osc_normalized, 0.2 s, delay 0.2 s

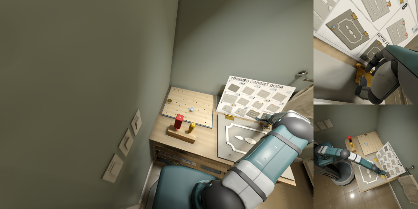R 645 -451 30, -7 -17 -98, 91 -41 1, 8, tips 18 30 107, 18 63 108, 7 44 72. Base. Camera 13 194 816, 60 18 -78, 28 -96 0

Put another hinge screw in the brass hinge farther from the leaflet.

[0.001, 0.000, 0.048, 0.000, 0.000, 0.000, 0.82, 0.000, 0.000, 0.000, 0.000, 0.000, 0.000, 0.000, 0.000, 0.000, 0.000, 0.000, 0.000]
